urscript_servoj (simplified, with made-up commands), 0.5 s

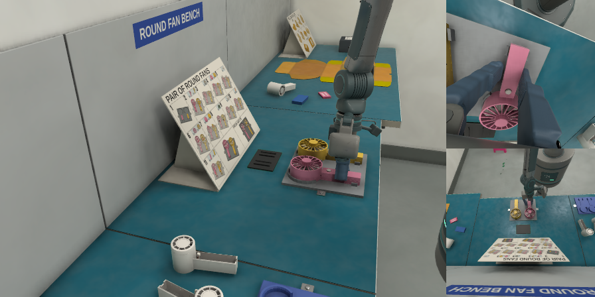R joints 24 48 123 27 15 -58, 419 -139 35, -2 14 -99, -13 98 14, 34. Torso joints 256. Base. Camera 260 798 594, 43 -77 -46, -88 -47 -3
servoj([0.4138, 0.8336, 2.1440, 0.4731, 0.2633, -1.0125])
rq_move(160)
set_torso([0.256])
set_base([0.000, 0.000, 0.0000])

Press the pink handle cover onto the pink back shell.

servoj([0.4122, 0.6797, 2.1732, 0.3286, 0.3785, -0.8582])
set_base([0.000, 0.000, 0.0001])
